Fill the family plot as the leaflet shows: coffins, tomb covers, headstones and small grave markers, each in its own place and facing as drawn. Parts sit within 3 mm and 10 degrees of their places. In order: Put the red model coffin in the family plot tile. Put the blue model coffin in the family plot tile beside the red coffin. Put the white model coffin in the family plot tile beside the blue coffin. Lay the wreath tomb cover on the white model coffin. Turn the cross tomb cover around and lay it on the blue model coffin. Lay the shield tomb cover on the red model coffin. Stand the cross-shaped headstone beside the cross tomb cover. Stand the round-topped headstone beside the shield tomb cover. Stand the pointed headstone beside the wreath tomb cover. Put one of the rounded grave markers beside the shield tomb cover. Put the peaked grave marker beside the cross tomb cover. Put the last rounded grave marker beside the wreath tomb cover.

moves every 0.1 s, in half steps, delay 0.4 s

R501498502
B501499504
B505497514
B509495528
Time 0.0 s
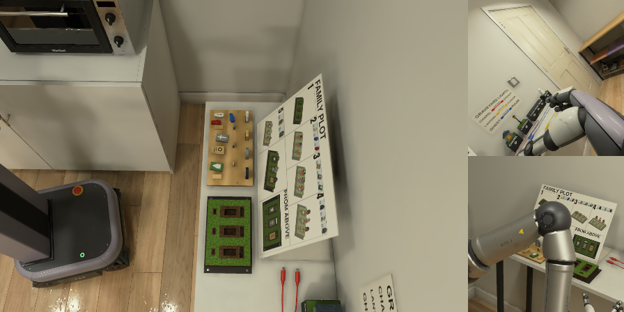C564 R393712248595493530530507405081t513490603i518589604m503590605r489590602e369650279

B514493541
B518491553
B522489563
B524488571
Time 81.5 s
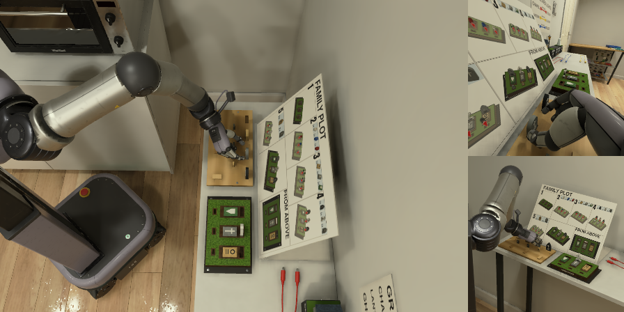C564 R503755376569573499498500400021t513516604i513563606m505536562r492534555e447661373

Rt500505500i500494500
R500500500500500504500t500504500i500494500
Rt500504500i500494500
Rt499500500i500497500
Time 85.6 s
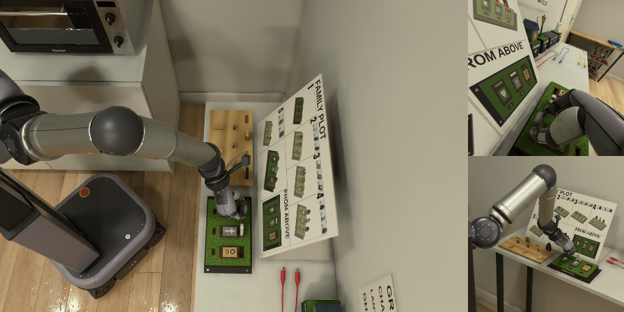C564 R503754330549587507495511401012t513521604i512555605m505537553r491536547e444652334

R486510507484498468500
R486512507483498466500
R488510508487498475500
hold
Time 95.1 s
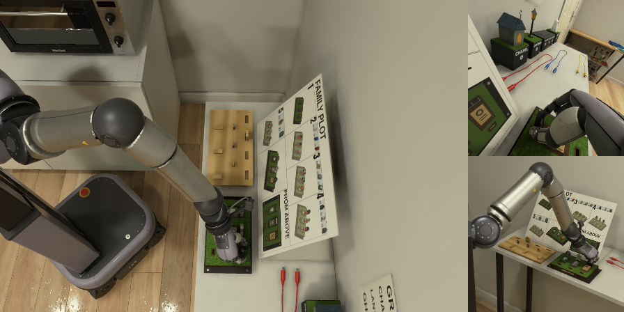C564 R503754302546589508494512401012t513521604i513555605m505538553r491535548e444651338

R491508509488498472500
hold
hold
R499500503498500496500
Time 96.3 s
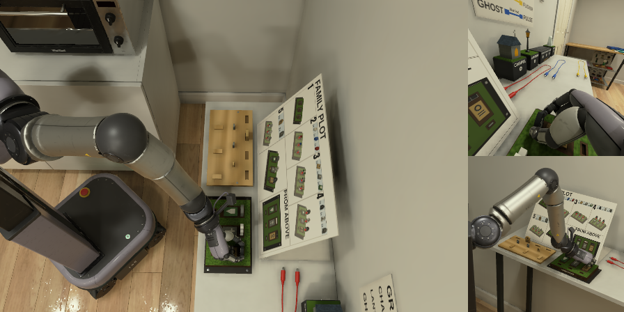C564 R501756303565576498497501400012t513521604i513555605m505538553r491535548e445655333

Rt500496500i500504500
R496498502500500500500t500496500i500506500m500499504r500499503
R489490501499500503500t500498500m500499506r500499505
R482480505500500504500t500506500i500496500m500499509r500499507
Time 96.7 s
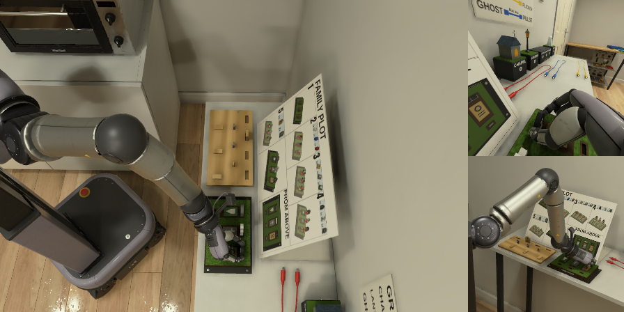C564 R501756303566575499497501400015t513519604i513557606m505538553r491535547e445656332

R473468523501500506500t500506499i500494499m500500505
R468460548501500506500t500503500i500496500m500500503
R466464584500500509500t500502500i500497500
R470472614498500510500t500506499i501493499m500500499r500500499
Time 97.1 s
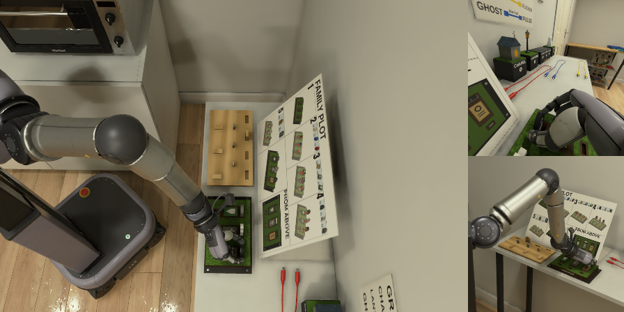C564 R500756303566575499497501400021t513515604i513562606m505537556r491534551e445655332

R475482636498500510500t499500500i500498500m500500501r501500500
R478488648498500510500t499500500i499502500m500500501
R480492651500500509500r500500501
R483494652
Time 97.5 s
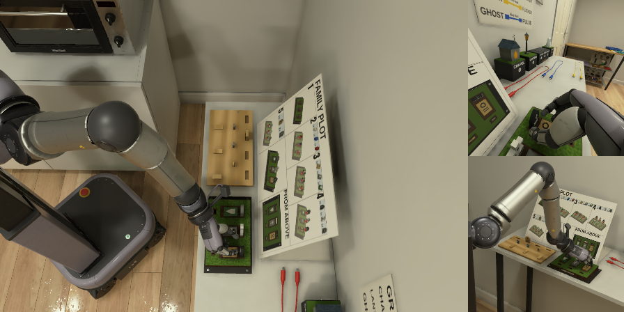C564 R496751308564577499497501400014t513520604i513557606m505536562r491534555e442649337

R483498652
R484500654
R484500654500498500500
R484502654501498497500
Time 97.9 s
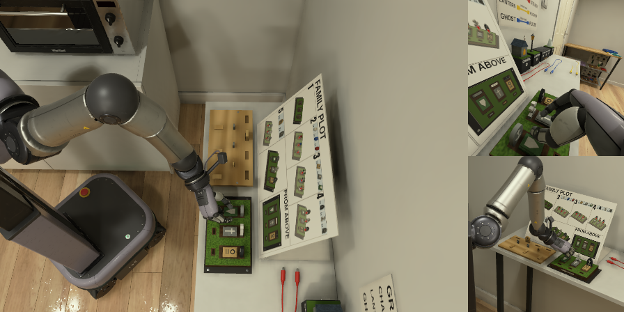C564 R493749329560580498496500400011t512522604i513556605m505536563r492534555e441646349

R484502654499498494500
R484504654500500491500
R486508653501500488500
R487512652500500487500
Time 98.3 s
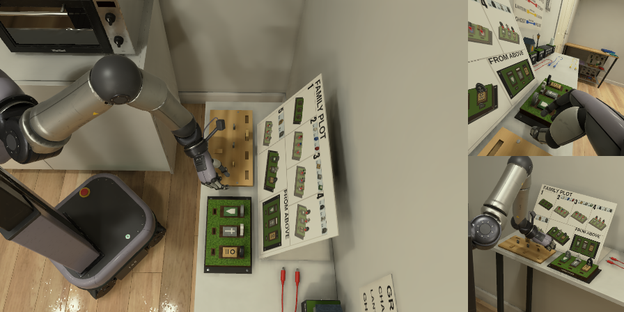C564 R491748353559581498497500400012t512522604i512557605m505536563r492534556e442647360

R492518643499500485500
R497526631501500484500
R505534598500498487500
R513538565502498490500
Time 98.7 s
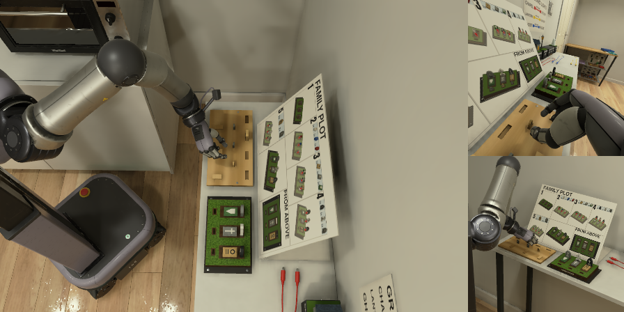C564 R489749376562578498497500400012t512522604i512557605m505536563r492534556e441651373

R512530532
hold
R503506505
hold
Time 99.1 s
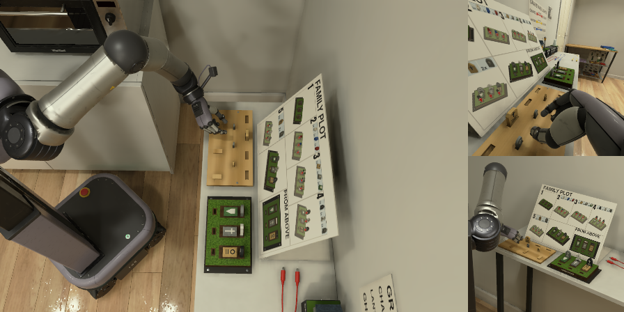C564 R490752397568573497497500400012t512522604i512557605m505536563r492534556e439661387

hold
hold
R507508501498500496500
R515516499499502494500
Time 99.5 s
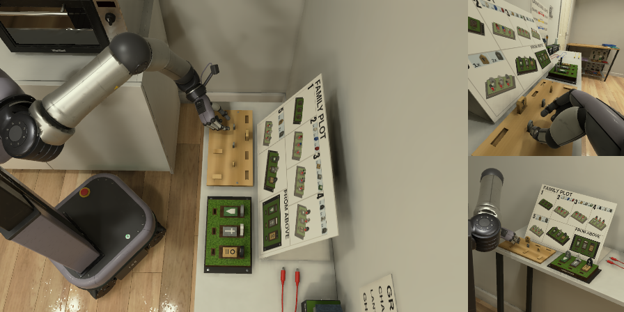C564 R491756401570571498497500400012t512522604i512557605m505536563r492534556e439666390

R521522498
R521520498
R517516498
R511510499t500503500i500496500
R504504500501500502500t500504500i500495500
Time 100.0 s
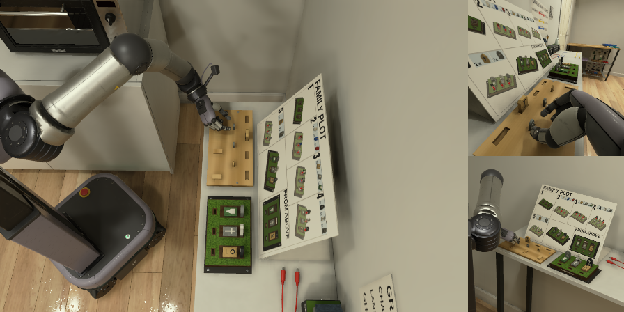C564 R492757401571571498497500400012t512522604i512557605m505536563r492534556e440667391

R502500499500500504500i501495500
Rt500503500i501495500
Rt500503500i501495500
R498498501t500503500i500495500
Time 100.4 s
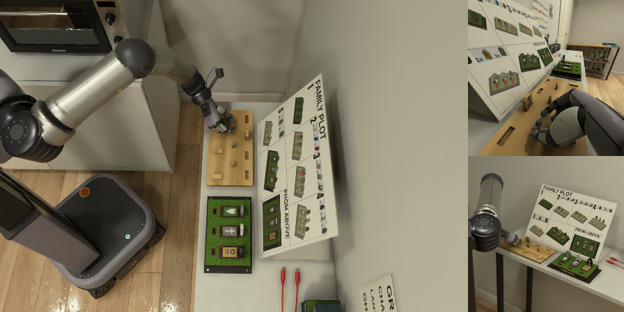C564 R496760401572570497496500400011t512523604i512556605m505536563r492534556e441671391

Rt500501500i500498499
Rt501505498i501494497m500500499r500500498
Rt501510497i502490496m500500497
R497496499t501511497r500500497
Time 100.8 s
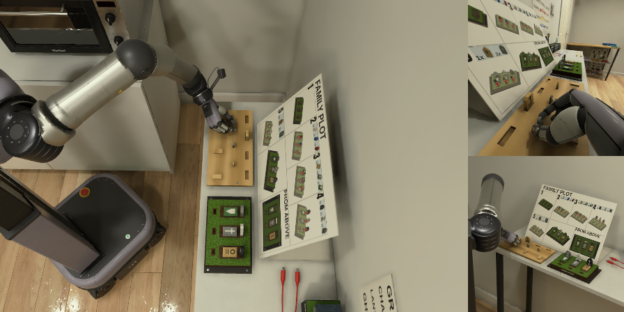C564 R496761400570571497496500400004t513526604i513550606m505536563r492534556e441671391

R496480496m500500497
R495464487501500502500i501490497m500500497r500500498
R490454458503502505500t501510497r500500498
R485452422506502512500m500500497r500500498
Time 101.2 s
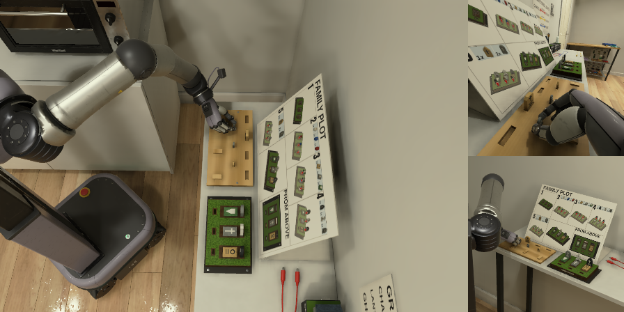C564 R496761401570571497496500400003t513527604i514548605m505536561r492534554e441671391

R481462387508504516500
R478472363510504520500i502490496m500500497r500500498
R474482352511506521500
R471488346514506522500e506438383
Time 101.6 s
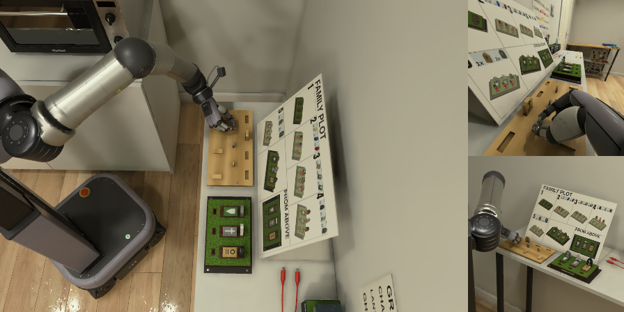C564 R496757399570572498496500400002t513528604i513548605m506537558r492534552e441667388

R470492347514506522500m500501498r500501498e499446379
R469496345514506522500
R469498345511506521500
R470502347511506521500
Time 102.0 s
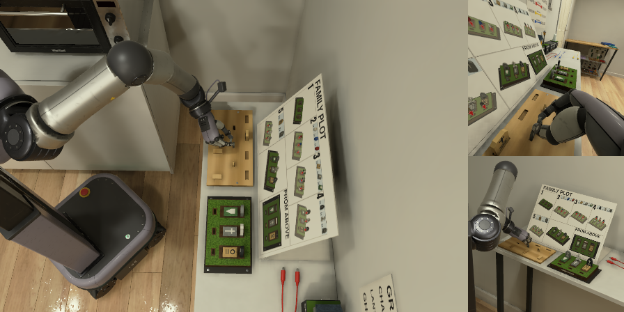C564 R493752380563578500494504400002t513528604i514548605m506537555r492534550e443655374

R471504355513506521500r500501499
R474508370512506519500
R480514398510504515500
R484520429505504511500
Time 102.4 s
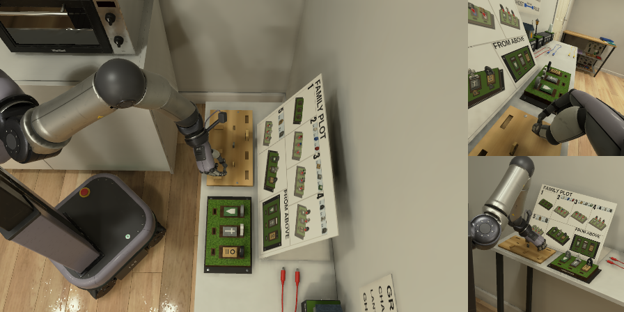C564 R489752356554584504490511401003t513528604i514548605m506538553r492535548e443647355

R491516460504502507500
hold
hold
hold
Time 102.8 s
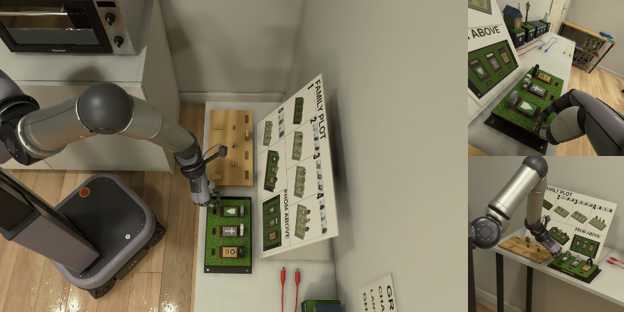C564 R485753335545589508486516402003t513528604i514548605m506538553r492536547e440644340

hold
R498500501
hold
R496506502499504498500
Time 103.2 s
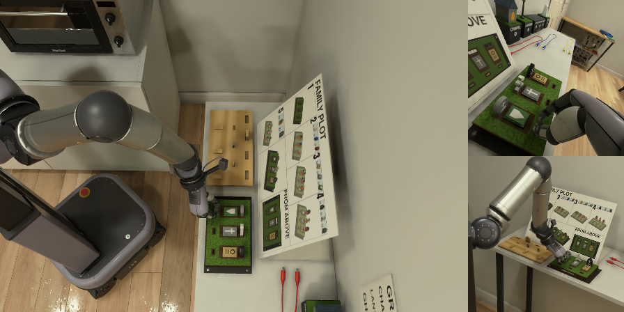C564 R484755330542590510485517403003t513528604i514548605m506538553r492536547e439645337

R497510504499510498500
R498512501
R502508499499506498500
R501504497495500491500
R497502499490498485500
